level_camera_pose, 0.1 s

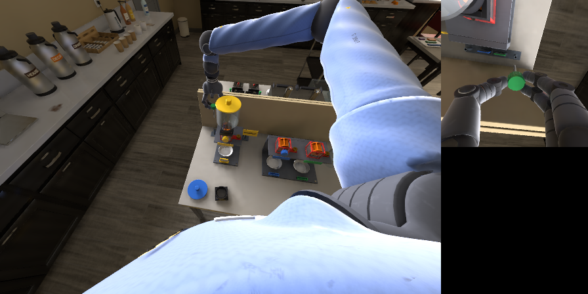R -44 630 739, 0 100 9, -100 0 7, 25, tips 0 -23 176, 15 25 178, -15 23 177. Base. Head -15 56. Camera 929, 0 83 55, 100 0 0
R489657435500600509400500507025t500500500i500500500m500500500 B500500500 E500500

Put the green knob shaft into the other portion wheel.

R489651434500600509400500507010t500520492i500483494m500485495
